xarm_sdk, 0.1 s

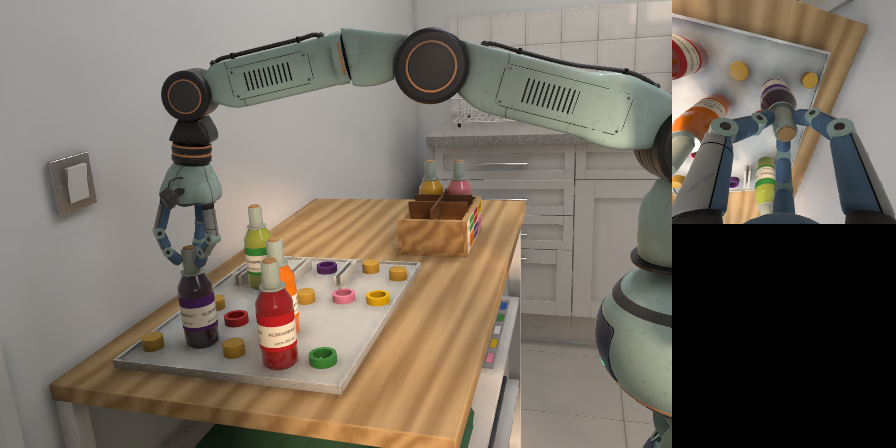R 701 178 160, 15 3 -99, 94 -32 13, 23, tips 0 -21 147, 18 10 147, -16 8 147. Base. Camera 127 1021 478, 34 -90 -28, -94 -34 -8
arm.set_servo_cartesian([701.1, 177.6, 159.7, 172.6, -4.6, 71.5])
arm.set_gripper_position(139)
arm.move_thumb(0.0, -20.6, 147.3)
arm.move_index(17.9, 9.7, 147.4)
arm.move_middle(-15.8, 8.4, 147.2)
base.move(0.0, 0.0, 0.0)

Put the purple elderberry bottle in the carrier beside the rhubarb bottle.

arm.set_servo_cartesian([701.5, 177.5, 159.1, 172.6, -4.6, 71.5])
arm.set_gripper_position(50)
arm.move_thumb(0.0, 10.5, 128.8)
arm.move_index(-16.4, -9.4, 120.4)
arm.move_middle(16.9, -10.1, 120.1)
base.move(-0.1, -0.2, 0.0)
